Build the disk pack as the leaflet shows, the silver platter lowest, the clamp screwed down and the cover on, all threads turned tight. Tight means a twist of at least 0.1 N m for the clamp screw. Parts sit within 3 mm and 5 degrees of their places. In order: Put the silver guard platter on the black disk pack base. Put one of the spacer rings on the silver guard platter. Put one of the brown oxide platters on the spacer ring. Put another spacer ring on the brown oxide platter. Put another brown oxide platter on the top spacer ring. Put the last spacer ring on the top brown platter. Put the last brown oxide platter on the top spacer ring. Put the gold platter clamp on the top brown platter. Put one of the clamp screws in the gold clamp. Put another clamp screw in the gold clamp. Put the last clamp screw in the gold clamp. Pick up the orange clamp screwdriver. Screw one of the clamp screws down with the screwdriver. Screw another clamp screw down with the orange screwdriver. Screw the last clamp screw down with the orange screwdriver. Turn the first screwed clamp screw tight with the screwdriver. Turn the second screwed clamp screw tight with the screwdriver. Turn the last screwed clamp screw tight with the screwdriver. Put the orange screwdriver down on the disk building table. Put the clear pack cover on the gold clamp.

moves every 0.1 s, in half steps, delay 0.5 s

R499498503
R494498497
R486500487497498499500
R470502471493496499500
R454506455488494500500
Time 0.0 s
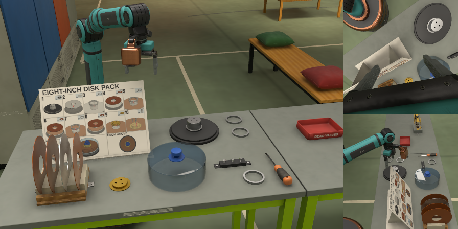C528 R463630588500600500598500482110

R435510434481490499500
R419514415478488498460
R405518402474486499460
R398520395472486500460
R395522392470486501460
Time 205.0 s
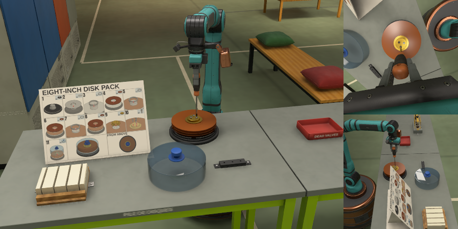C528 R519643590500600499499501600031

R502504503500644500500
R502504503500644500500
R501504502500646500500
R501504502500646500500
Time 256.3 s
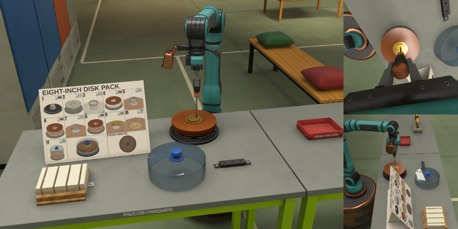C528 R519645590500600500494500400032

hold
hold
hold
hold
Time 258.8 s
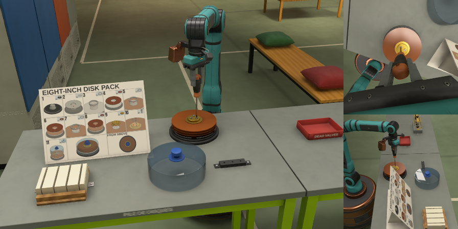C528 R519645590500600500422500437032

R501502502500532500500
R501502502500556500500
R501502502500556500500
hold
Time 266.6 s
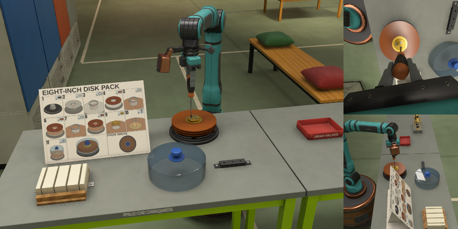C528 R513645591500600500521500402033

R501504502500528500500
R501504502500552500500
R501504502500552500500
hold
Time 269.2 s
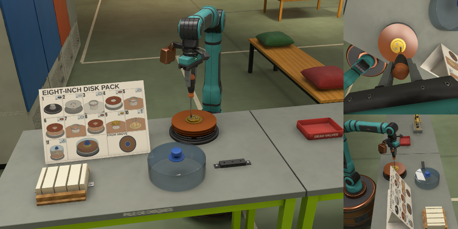C528 R513645591500600500440500420033

hold
hold
hold
hold
R501504502499532498500
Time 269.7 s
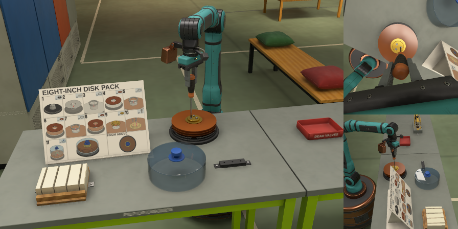C528 R514645591500600500428500430033

R501504502499556498500
R501502502500556500500
R501504502500536500500
hold
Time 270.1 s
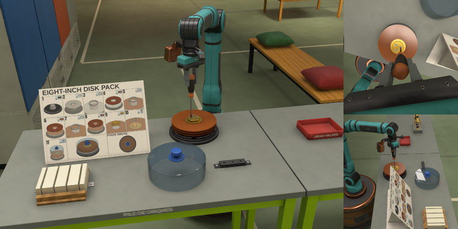C528 R514645591500600500423500436033

hold
hold
R501502502500534500500
R501502502500556500500
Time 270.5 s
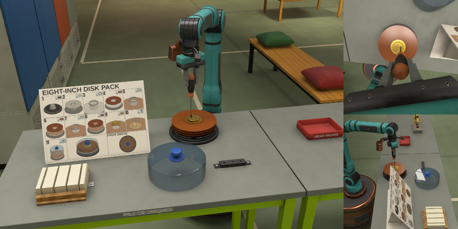C528 R514645591499600500410500455033

R501504502500556500500
hold
R499504503499518498500
hold
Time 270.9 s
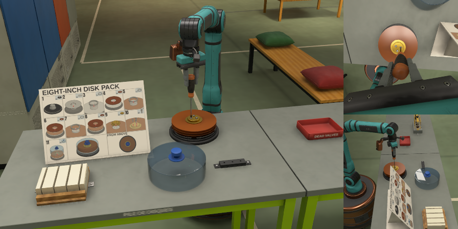C528 R514645591500600500409499458033

hold
hold
R501496502500486500500
R501490502500462500500
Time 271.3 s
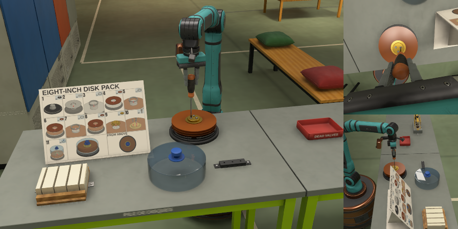C528 R514645591499600500402499479033

R501488502500426500500
R501486502500398500500
R502490503500382500500
R501494502500376500500
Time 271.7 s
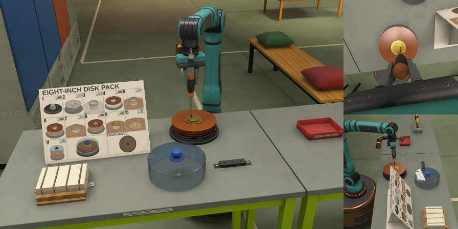C528 R513645591500600500403500476033

R501496502498376501500
R501498502498374501500
R501498502498374501500
R501498502498378501500
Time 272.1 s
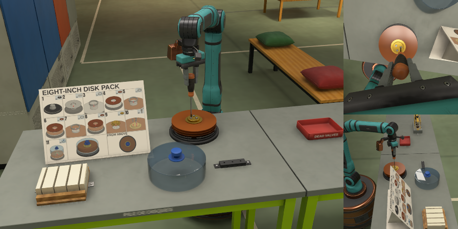C528 R513644591500600500424500435033

R501506502498392501500
R501512502498418501500
R500512504500472500500
R501506502500526500500
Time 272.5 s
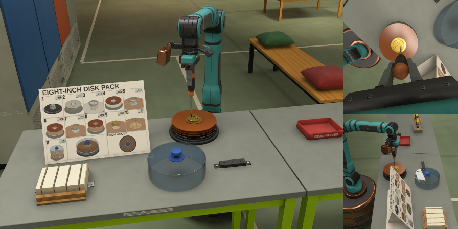C528 R513644591500600500485500401033

R501502502500566500500
R501502502500578500500
R501502502500560500500
hold
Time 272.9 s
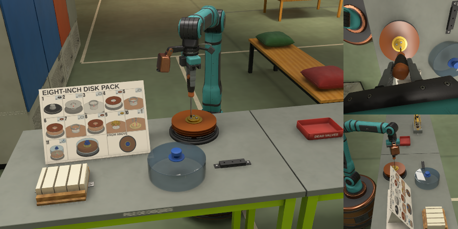C528 R514645591500600500533500405033

hold
hold
hold
R499502503500534500500
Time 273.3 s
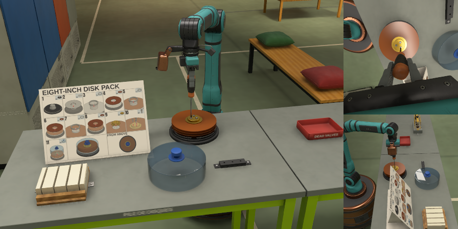C528 R514645591500600500501500400033

R499502503499556498500
R499502503499558498500
R501502502
hold
hold
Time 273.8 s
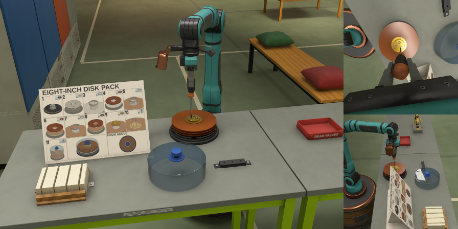C528 R514645591500600500496500400033

hold
R501502502500532500500
R501502502500554500500
R501502502500554500500
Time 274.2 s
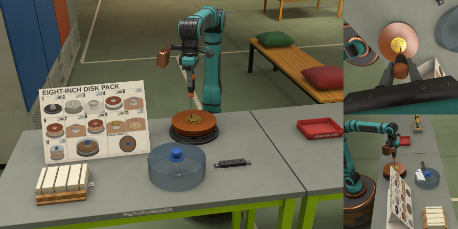C528 R513645591500600500472500404031

R501502502500534500490
R501502502500514500490
R501502502500506500490
R501502502500506500490
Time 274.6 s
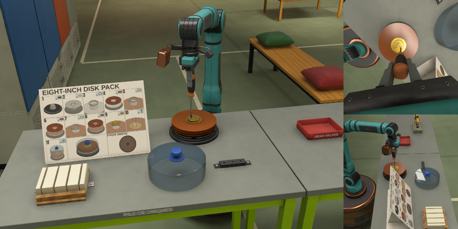C528 R513645591500600500460500408030

hold
hold
hold
R499502503500532500500
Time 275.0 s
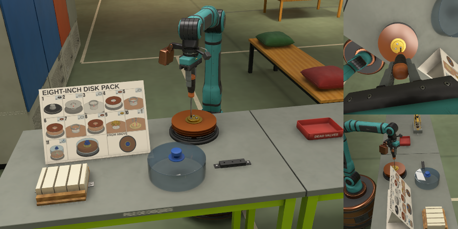C528 R514645591500600500449500414028

R499502503500556500500
R499502503500556500500
R501500502500538500500
R501500502
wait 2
R499500503500534500500
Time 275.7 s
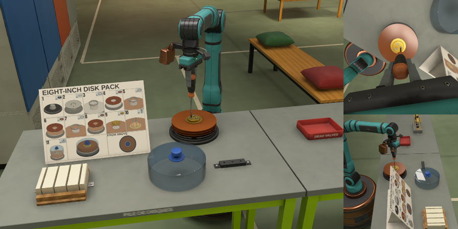C528 R514645591500600500437500422029

R499500503500556500500
R499500503500556500500
R501500502
R501500502500522500490
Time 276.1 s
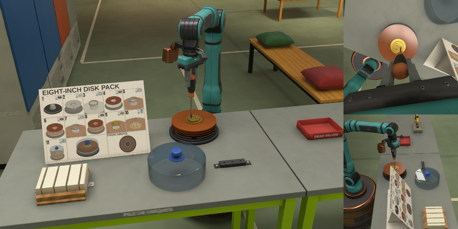C528 R514645591500600500430500428028

R501500502500514500490
R501500502500512500490
hold
hold
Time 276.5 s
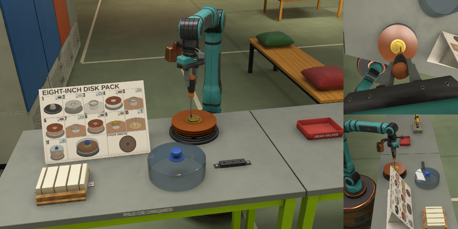C528 R513645591500600500417500444030

hold
hold
R499502503499536498500
R499502505497558499500
R499504505497560499500
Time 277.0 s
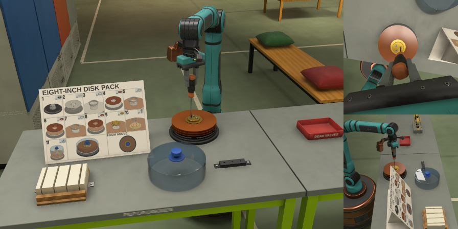C528 R514645591499600500416499446030

hold
hold
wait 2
R500502500502508499524
hold
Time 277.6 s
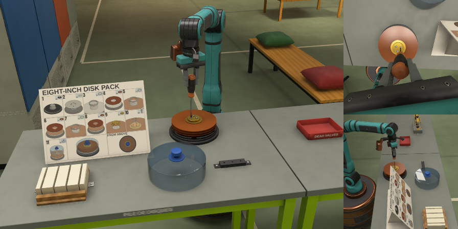C528 R513645591500600499406499466033

hold
hold
hold
hold
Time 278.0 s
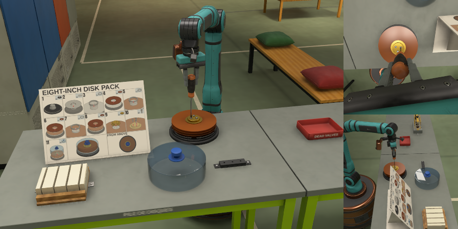C528 R513645591500600499405499469034

hold
hold
hold
hold
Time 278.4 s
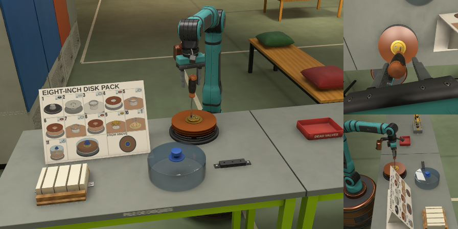C528 R513646591500600500404500472056

hold
hold
hold
R502486503
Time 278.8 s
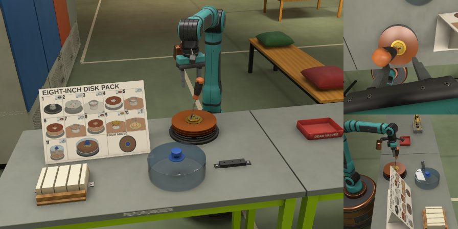C528 R513646591500600500404500472056

R502470503
R503444501500496500500
R506428499504488502500
R518436487511462507500
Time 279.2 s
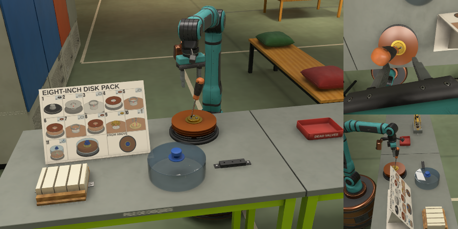C528 R513646591500600500404500472056

R532458479519434512500
R541482472523414517500
R543494471523408517500
R535506477522420515500
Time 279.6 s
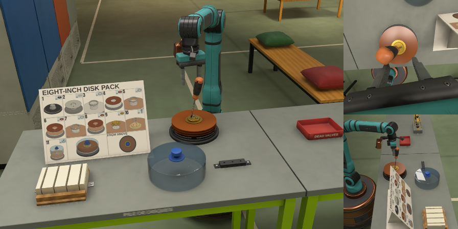C528 R514639591500600500405500470056

R523516484518438511500
R510534494511462507500
R499548503
R493552508
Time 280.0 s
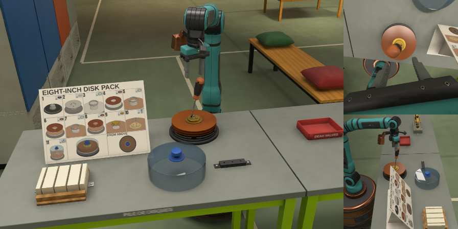C528 R518634587492599508420499440056

R492546509
R494528506
R498514504500500500460
R499502503500500500460
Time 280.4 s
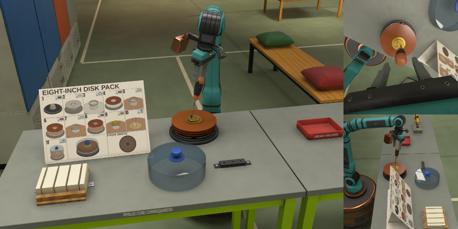C528 R522637584482598513445501416056

R499498503500500500460
R499498503500500500490
R499498503498500501490
R501498502498500501490
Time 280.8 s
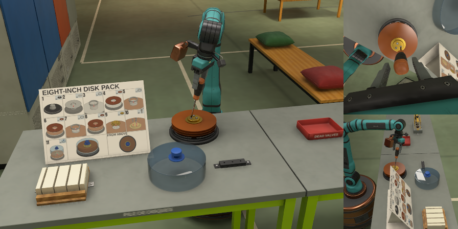C528 R521645585482597513446502416042

hold
hold
hold
hold
